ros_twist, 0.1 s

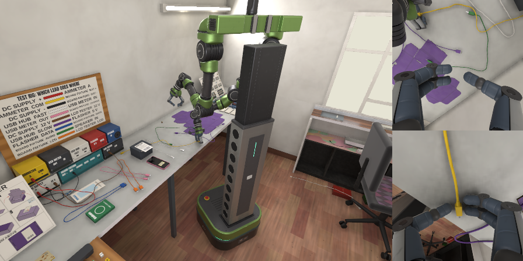R 271 163 799, 3 -7 -100, 99 -15 4, 19, tips 0 -18 127, 12 18 130, -12 19 131. L 463 279 1071, 0 0 -100, 40 92 0, 19, tips 0 19 129, 12 -18 131, -12 -18 131. Base. Camera -992 860 1757, 76 -40 -50, -46 -89 2

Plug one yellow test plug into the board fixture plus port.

right_twist: {linear: {x: 0.000, y: 0.000, z: 0.000}, angular: {x: 0.00, y: 0.00, z: 0.00}}
right_gripper: {position: 0.022}
right_thumb: {thumb_x: 0.000, thumb_y: 0.000, thumb_z: 0.000}
right_index: {index_x: 0.000, index_y: 0.009, index_z: 0.002}
right_middle: {middle_x: 0.000, middle_y: 0.000, middle_z: 0.000}
left_twist: {linear: {x: 0.003, y: 0.000, z: -0.001}, angular: {x: 0.00, y: 0.00, z: 0.00}}
left_gripper: {position: 0.019}
left_thumb: {thumb_x: 0.000, thumb_y: 0.000, thumb_z: 0.000}
left_index: {index_x: 0.000, index_y: 0.000, index_z: 0.000}
left_middle: {middle_x: 0.000, middle_y: 0.000, middle_z: 0.000}
cmd_vel: {linear: {x: 0.000, y: 0.000}, angular: {z: 0.00}}
